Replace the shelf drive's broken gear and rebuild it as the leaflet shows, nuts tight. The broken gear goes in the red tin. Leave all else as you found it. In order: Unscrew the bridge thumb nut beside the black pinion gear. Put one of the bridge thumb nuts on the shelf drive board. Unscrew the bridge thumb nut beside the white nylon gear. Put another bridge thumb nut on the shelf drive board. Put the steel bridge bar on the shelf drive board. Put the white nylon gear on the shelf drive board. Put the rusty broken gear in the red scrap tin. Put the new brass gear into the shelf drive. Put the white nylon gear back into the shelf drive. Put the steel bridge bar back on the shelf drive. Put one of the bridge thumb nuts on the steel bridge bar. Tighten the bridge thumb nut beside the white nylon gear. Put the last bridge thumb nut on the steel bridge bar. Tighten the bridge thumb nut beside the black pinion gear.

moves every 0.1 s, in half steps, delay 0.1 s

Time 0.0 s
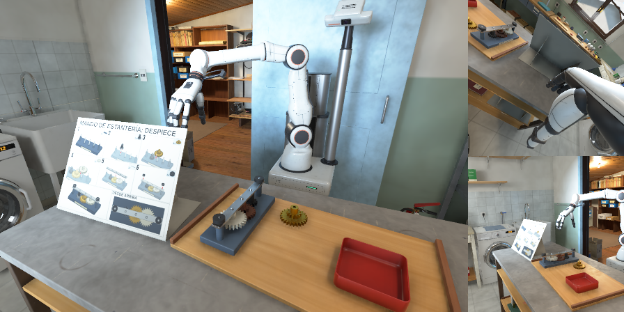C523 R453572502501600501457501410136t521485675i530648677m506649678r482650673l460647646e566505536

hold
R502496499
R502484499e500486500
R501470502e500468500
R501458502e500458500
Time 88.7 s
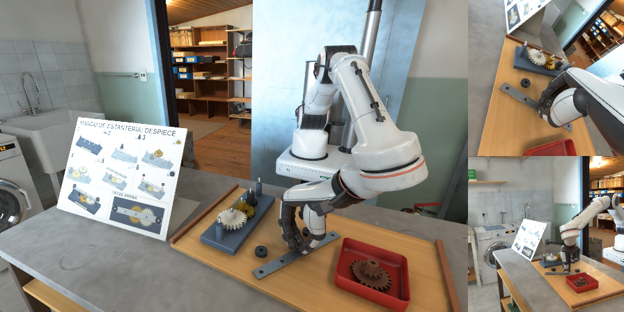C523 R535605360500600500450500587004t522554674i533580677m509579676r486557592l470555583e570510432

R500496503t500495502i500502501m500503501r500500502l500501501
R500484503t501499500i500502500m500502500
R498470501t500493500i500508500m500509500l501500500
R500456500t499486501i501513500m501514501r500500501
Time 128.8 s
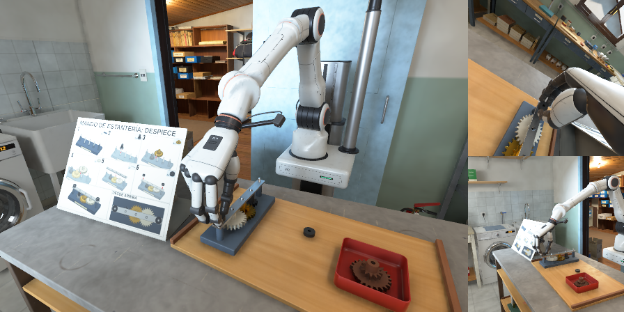C523 R489588367500600500445500417019t521547676i534587678m509586678r486561579l469560572e558481474

R503500500501536502500
R503500500501540502500
R501500502501544502500
R501500502503548500500
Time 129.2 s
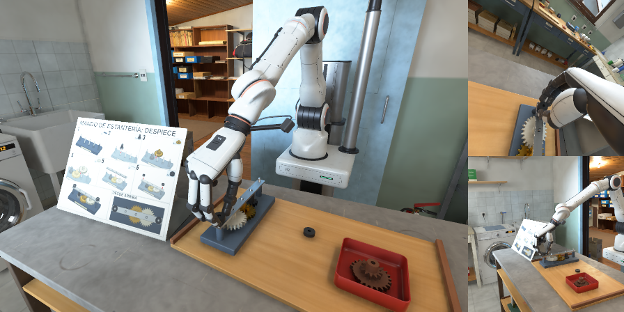C523 R489588367500600500423500436019t521547676i534587678m509586677r486561579l469560572e561481472

R501498502501546502500
R500498500501540502500
R500498500501526502500
R500498500501512502500
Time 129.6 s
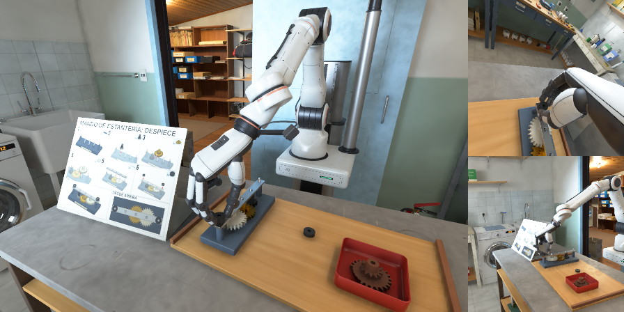C523 R489587367500600499407500464019t522546676i534587678m509585677r486561579l469560572e562482469

hold
hold
R501498502502498499500t502512497i499493498m500496499
R501498502502496499500t501504499i500498499m500499499
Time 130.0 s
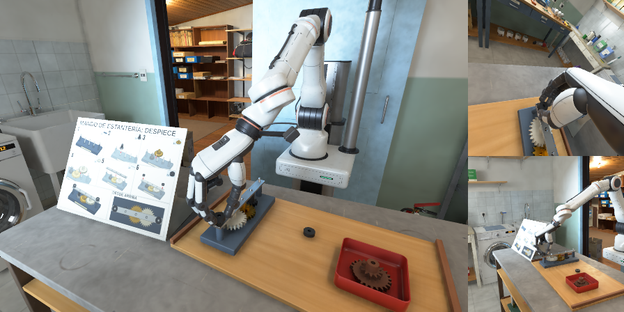C523 R489587367499600500406500466019t522546676i534587678m509585677r486561579l469560572e562482467

R501500502500494500500t500499500i500501500m500501500
R501498502500492500500t500499500
R501498502500484500500t500498500i499502500m500502500
R500498503497472500500t500498500i500502500m500503500
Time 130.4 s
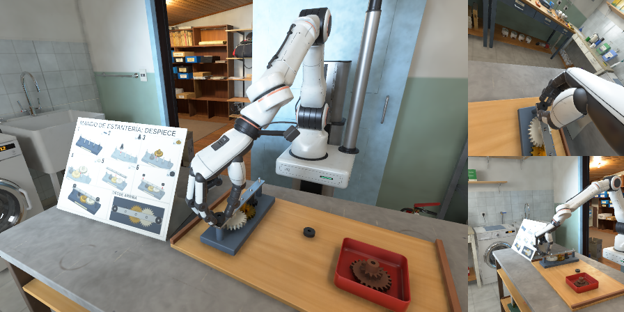C523 R489587367500600501408500461022t522544676i534589678m509587677r486561579l469560572e562482468

R500498503499462498500t500494500i500506500m500507500r500499502l500499502
R501496504500454500500t500492500i500508500m500511500
R500496503498454501500t500493500r500497508l501497507
R498496504497458500500m500504500r500498506l501498504
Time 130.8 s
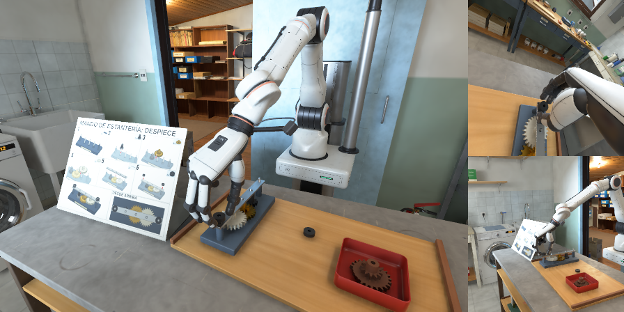C523 R489588367499600501424500435038t521537676i534596678m509597677r486560581l468558574e561481471

R498496504499462498500m500500501l501498508
R500496503499464498500r500500503
R500496503496466498500l501499505
R500496503496464498500r500500503
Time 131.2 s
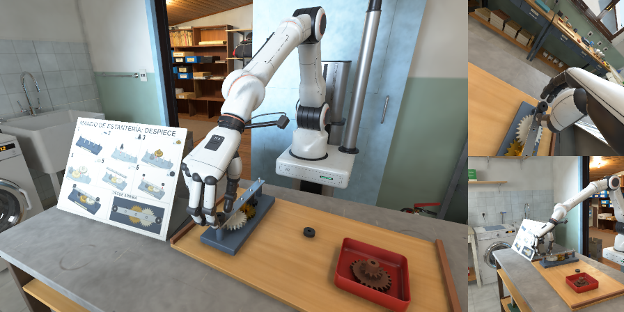C523 R489587367499600501446501416042t521535676i534598678m509598678r486558589l469556582e559481473

R500496503499466498500r500500503l501500502
R500496503499468498500r500500503
R500496503499478498500r500500503
R495496504r500499502
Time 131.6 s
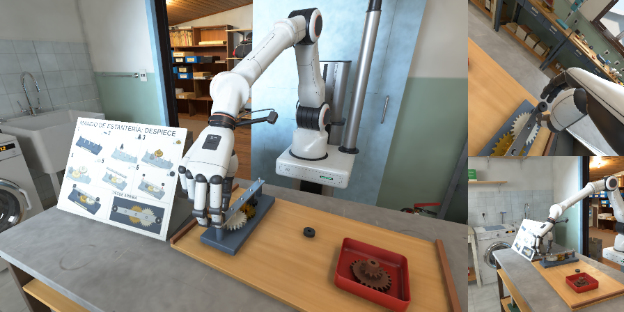C523 R489587367499600501467500406042t521535676i534598678m509598678r486558592l470555585e556482473

R497498502499498498500
hold
hold
hold
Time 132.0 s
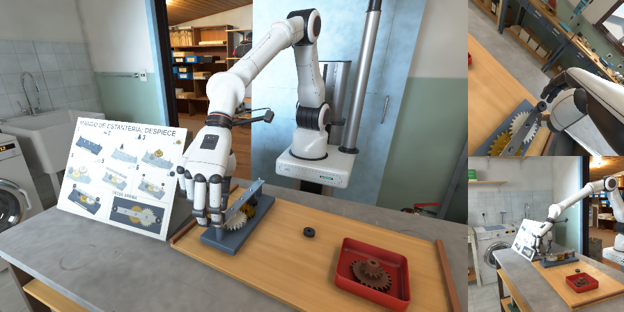C523 R488587367500600500471500404042t521535676i534598678m509598678r486557594l470555585e555482473

hold
R500496490
R503494478
R517496469
R524498466
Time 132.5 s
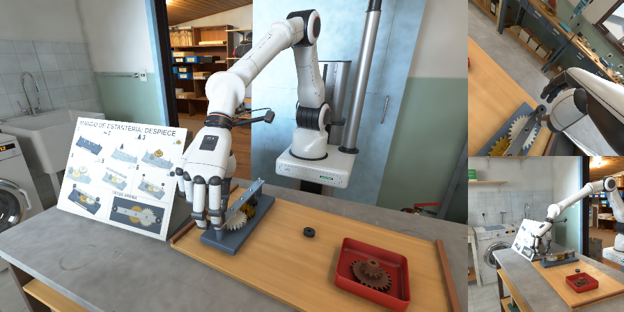C523 R488587364500600500471500404043t521533676i534598678m508598678r486557594l470555585e554483471

R513498462
R494498457t501506500
R472500468
R456500486t497507499
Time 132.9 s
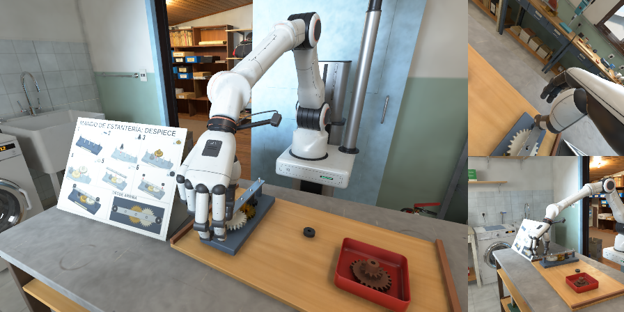C523 R490586355500600501470501405044t525532677i534598678m509598678r486557594l470555585e553485466

R453500511t494504499
R462500532t493500500
R486500547t495497501
R507500551t497493501
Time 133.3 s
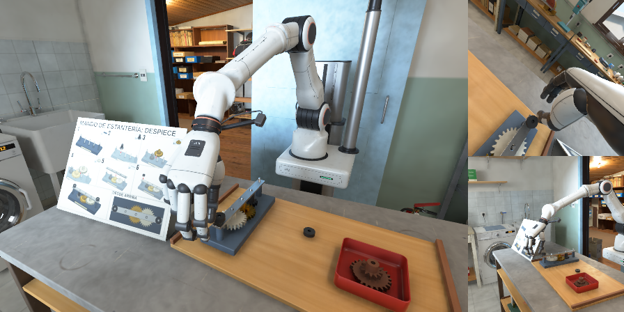C523 R482586356500600501470500405034t522543675i534598678m508598678r486557594l470555585e549488465

R530500538t499491501
R543502519t502490501
R546504494t503493501
R537504473t505496501
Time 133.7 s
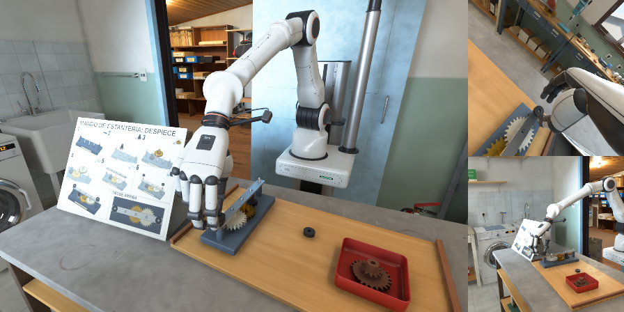C523 R488586364499600500470499404043t516533676i534598678m508598678r486557594l470555585e554483471

R517502461t506500501
R495502458t506504500
R472500468t503507500
R458500485t500509499
